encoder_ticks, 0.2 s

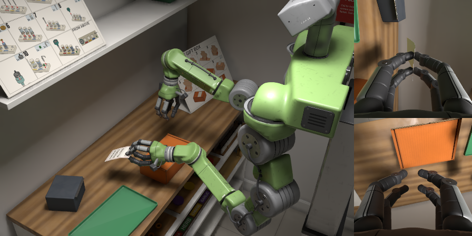R joints -4 9 83 21 59 -139 -21, 587 -137 1065, 7 10 -99, 16 98 11, 20, tips 18 -18 147, 18 18 146, -18 18 147, -18 -18 146. L joints -27 -22 33 92 -46 -53 -108, 603 110 1028, 96 21 -19, 18 3 98, 0, tips 18 7 146, 18 -4 146, -18 -5 146, -18 6 146. Torso joints 766. Base. Camera -94 1002 1961, 40 -72 -57, -87 -48 0
2002,2152,2993,2288,2722,465,1810,20,18,-18,147,18,18,146,-18,18,147,-18,-18,146,1746,1803,2428,3094,1529,1445,817,0,18,7,146,18,-4,146,-18,-5,146,-18,6,146,766,0,0,2048

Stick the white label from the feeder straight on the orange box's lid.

1987,2184,2970,2274,2714,474,1818,20,18,-18,147,18,18,147,-18,18,147,-18,-18,147,1641,1770,2444,3124,1546,1372,845,0,18,-1,143,18,9,139,-18,7,140,-18,-7,140,766,0,0,2048
